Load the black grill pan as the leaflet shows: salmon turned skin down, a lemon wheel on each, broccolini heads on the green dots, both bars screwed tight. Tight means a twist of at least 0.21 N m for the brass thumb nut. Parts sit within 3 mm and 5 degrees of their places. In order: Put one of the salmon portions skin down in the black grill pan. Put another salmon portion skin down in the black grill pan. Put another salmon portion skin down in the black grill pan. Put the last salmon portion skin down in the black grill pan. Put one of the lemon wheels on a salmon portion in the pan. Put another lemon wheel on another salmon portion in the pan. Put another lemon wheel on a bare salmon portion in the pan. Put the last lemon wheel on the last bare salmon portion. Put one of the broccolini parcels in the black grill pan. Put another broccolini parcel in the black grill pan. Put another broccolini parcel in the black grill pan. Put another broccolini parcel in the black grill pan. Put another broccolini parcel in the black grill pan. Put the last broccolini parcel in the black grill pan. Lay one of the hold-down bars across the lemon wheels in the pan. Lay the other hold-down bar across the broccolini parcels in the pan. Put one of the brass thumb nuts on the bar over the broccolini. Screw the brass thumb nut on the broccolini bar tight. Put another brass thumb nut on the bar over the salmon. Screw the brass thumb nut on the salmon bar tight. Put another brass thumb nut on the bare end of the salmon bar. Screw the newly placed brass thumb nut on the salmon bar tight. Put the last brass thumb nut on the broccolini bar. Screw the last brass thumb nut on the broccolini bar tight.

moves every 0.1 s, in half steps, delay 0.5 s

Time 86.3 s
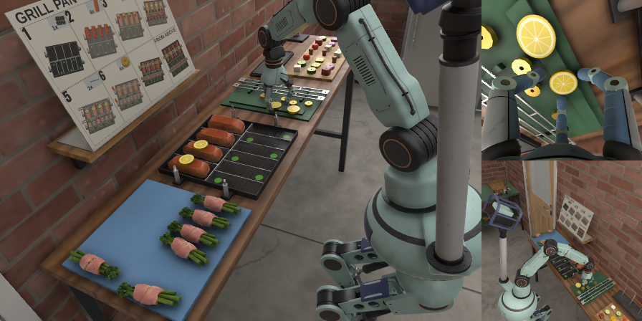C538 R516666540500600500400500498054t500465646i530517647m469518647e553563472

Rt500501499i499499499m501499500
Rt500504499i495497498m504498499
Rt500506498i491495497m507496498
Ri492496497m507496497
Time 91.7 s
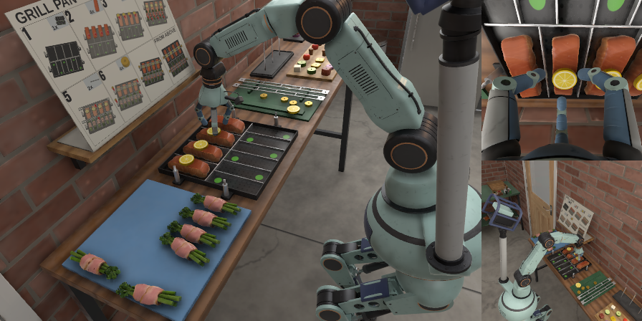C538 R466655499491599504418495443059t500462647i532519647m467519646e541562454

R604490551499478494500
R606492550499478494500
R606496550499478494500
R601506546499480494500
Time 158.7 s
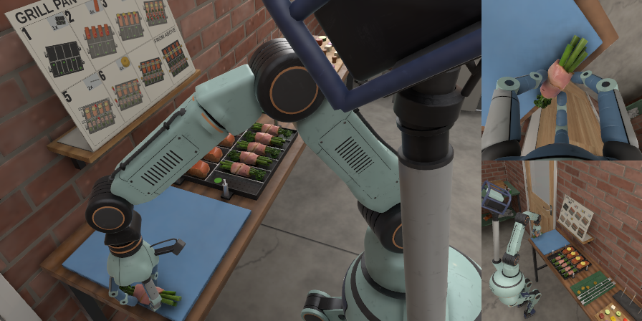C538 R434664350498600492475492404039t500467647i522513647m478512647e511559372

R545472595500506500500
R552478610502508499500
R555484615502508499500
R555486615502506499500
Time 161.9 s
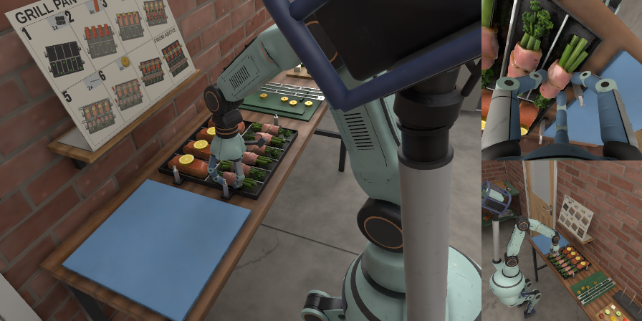C538 R477665437495600494455493411039t500467647i521512647m478512647e531551392

Rt500499499i501501500m499499500
Rt500497499i503502500m497500500
Rt500495499i505503500m495502500
Rt500495500i511506500m491505500
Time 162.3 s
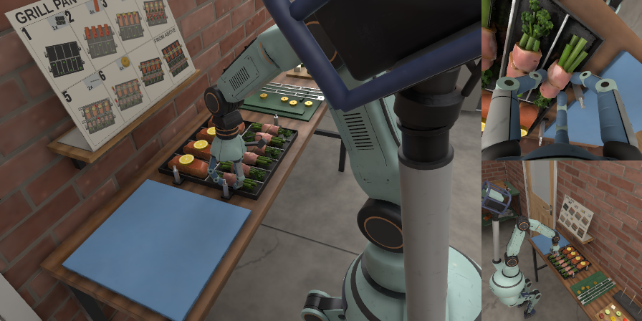C538 R477665437495600494455493411039t500466647i520512647m479513647e531551392

Rt500499500i512506500
Rt500503500i510505500
Ri507503500
hold
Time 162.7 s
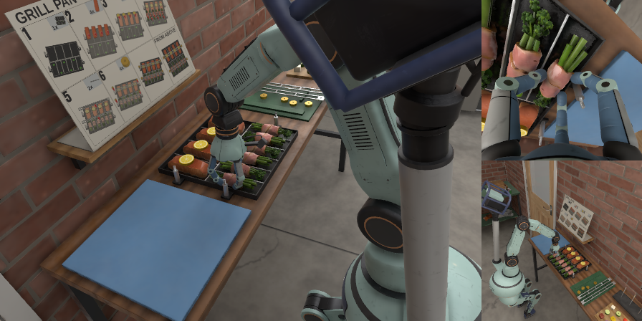C538 R477665437495600494455493411042t500464647i521513647m478513647e531551392

Ri502501500
Ri500500499
Ri499499500
R500498500i497498500
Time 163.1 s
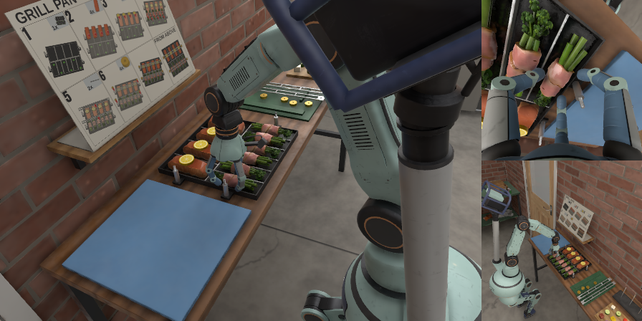C538 R477665437495600494455493411058t500463647i533519647m469517647e531551392

R500488500i496498501
R501474502
R503460512
R508450526502500499500
R511444553505500497500
R518446577506500494500
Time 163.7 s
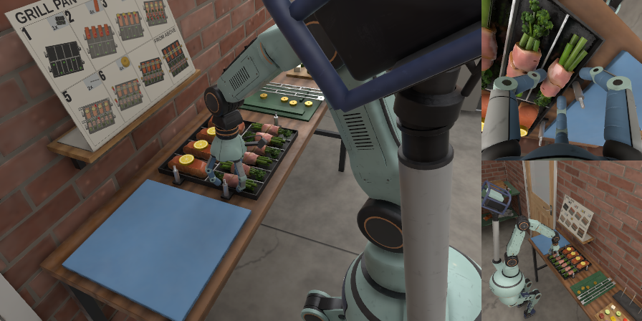C538 R477665437495600494455493411058t500464647i534519646m469518647e531551392

R518456584506500494500
R516466578506500494500
R511478555
R506486534503500498500
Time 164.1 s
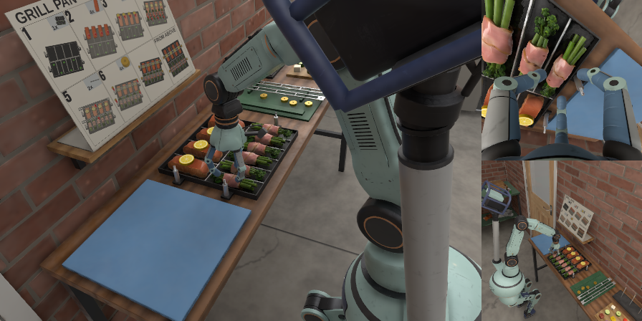C538 R478657440495600495455493411056t500464647i531518647m469518647e534549390

R504494517
hold
hold
hold
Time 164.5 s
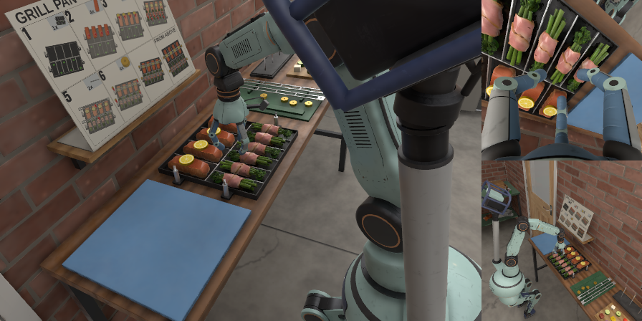C538 R482646458499600499455499411056t500464647i531518647m469518647e533551396

B500499500
B500496500
B499491500
B498486500
B498481500
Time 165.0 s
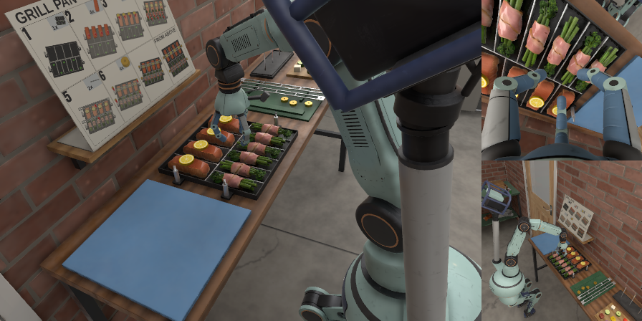C538 R482645461500600500455500411056t500464647i531518647m469518647e532552397

B498478500
B498474500
B498471500
B497468500
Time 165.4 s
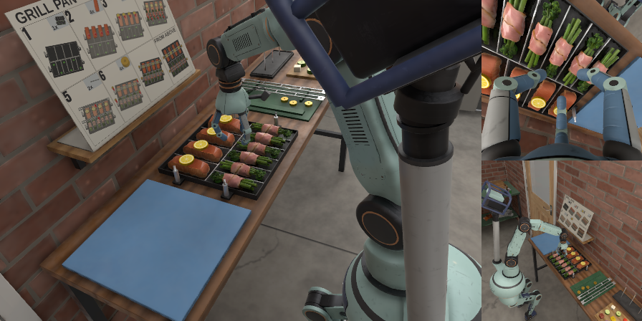C538 R483645463500600500455500411056t500464647i531518647m469518647e533552398

B497466500
B497465500
B496463500
B496463500
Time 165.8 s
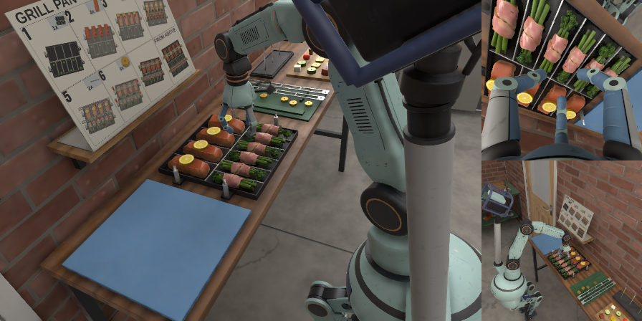C538 R489645474500600500455500411056t500464647i531518647m469518647e539552409

B496462500
B497464500
B497465500
B497466500
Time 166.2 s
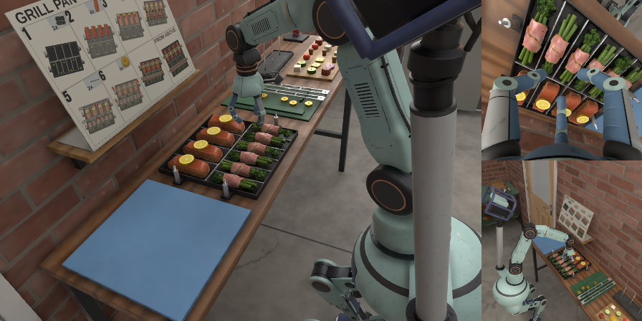C538 R496645488500600500455500411056t500464647i531518647m469518647e546552423

B497468500
B497471500
B498474500
B498479500
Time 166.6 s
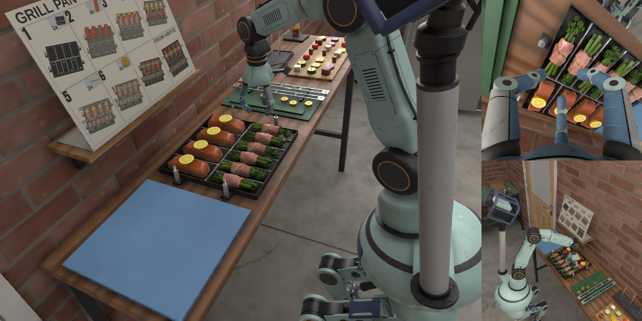C538 R503645502500600500455500411056t500464647i531518647m469518647e553552438

B498483500
B499487500
B499491500
B500495500
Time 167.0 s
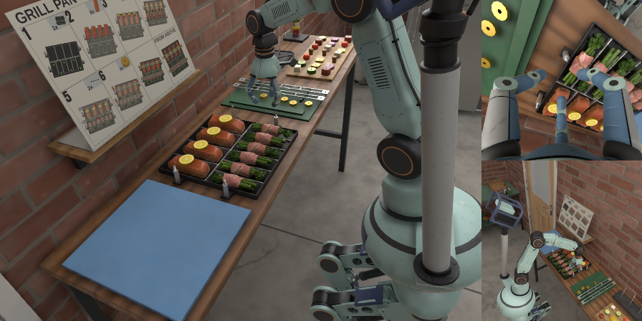C538 R509645514500600500455500411056t500464647i531518647m469518647e559552449

hold
hold
hold
hold
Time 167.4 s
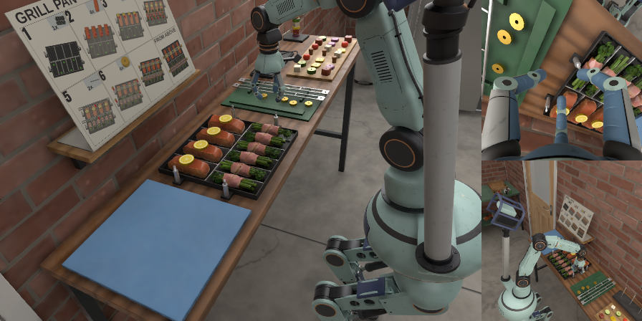C538 R512645519500600500455500411056t500464647i531518647m469518647e562552454

R503500508500510500500t500499500
R504502517500524500500
R506504530500544500500
R510506544500566500500
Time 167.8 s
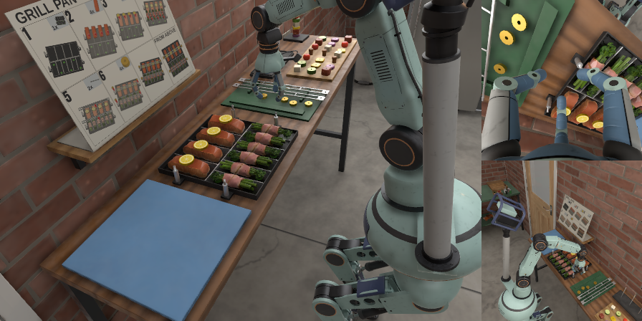C538 R512645519500600500455500411056t500464647i531518647m469518647e562552455

R514508556500586500500
R516508564500600500500
R518508570500606500500
R516508571500606500500
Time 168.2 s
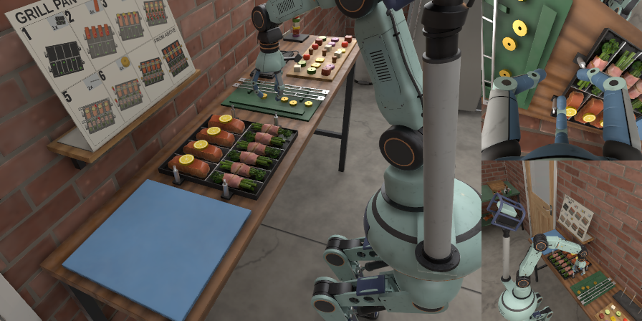C538 R512645522500600500444500417056t500463647i531518647m469518647e561552456

R516510571502608499500
R516510571502608499500
R518510570503608501500
R518510570503610501500
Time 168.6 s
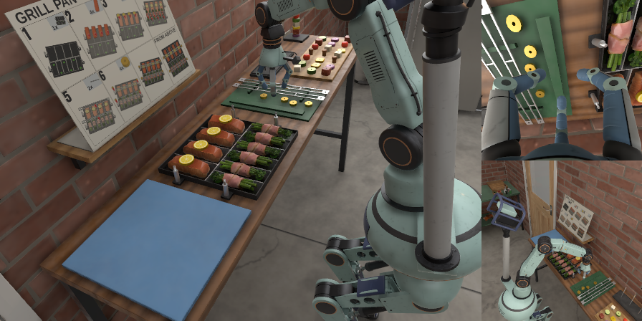C538 R516647536500600500402500480057t500463647i531518647m469518647e558557466

R517508568500608500500
R516508571500608500500
R517510573503608501500
R517512568503604501500
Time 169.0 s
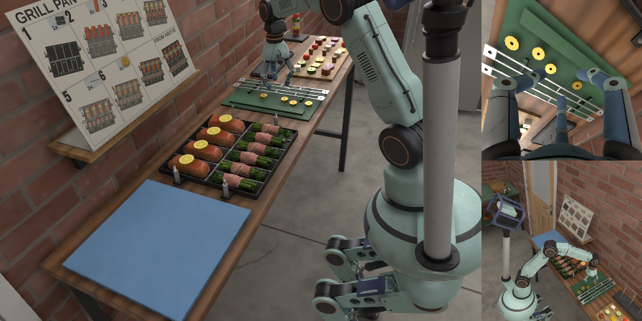C538 R519649550501600500413501549057t500463647i531518647m469518647e557562474

R516512559500592500500
R511514548500576500500
R509512535503554501500
R505510521503532501500
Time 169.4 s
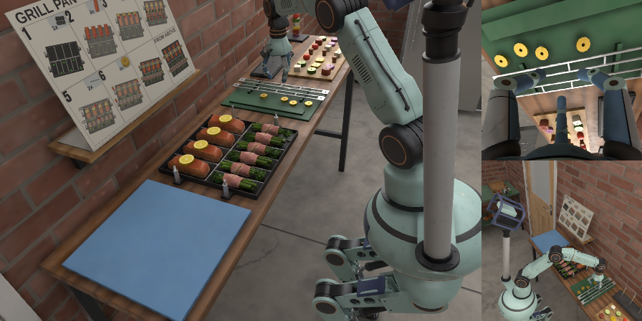C538 R523651565501600500476500597057t500463647i531518647m469518647e556570486

R501504509500514500500
R499502503500504500500
hold
hold
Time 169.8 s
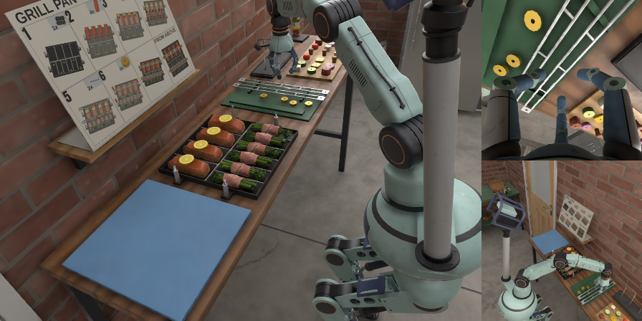C538 R526654578500600500542500591057t500463647i531518647m469518647e557582498

hold
hold
R501514497
R501528497
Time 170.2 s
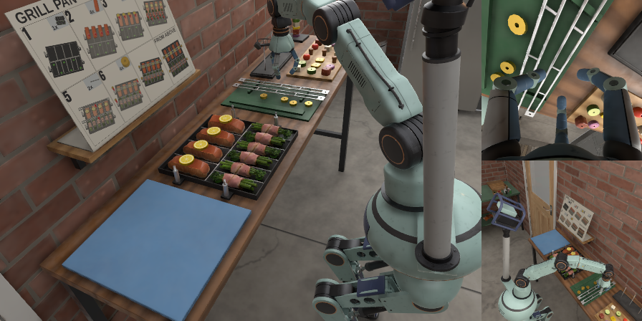C538 R526654579500600500548500588057t500463647i531518647m469518647e557583499

R500542500
R500550500
R500544500
R499530498
R499516498
